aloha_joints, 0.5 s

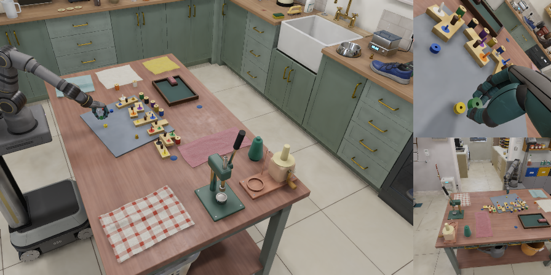R joints 34 9 -8 112 42 37 -69, 434 -228 78, -1 0 -100, 100 -4 -1, 14, tips 13 26 105, 19 53 105, 6 52 105. Torso joints 522. Base. Camera 243 -1625 1084, 39 65 -65, 88 -48 4
[0.587, 0.158, -0.145, 1.952, 0.731, 0.644, -1.198, 0.17, 0.013, 0.026, 0.105, 0.019, 0.053, 0.105, 0.006, 0.052, 0.105, 0.522, 0.000, 0.000, 0.000]

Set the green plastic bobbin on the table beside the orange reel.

[0.288, 0.210, -0.073, 1.883, 0.463, 0.477, -0.670, 0.00, 0.013, 0.032, 0.103, 0.019, 0.050, 0.104, 0.005, 0.049, 0.104, 0.522, 0.000, 0.000, 0.000]
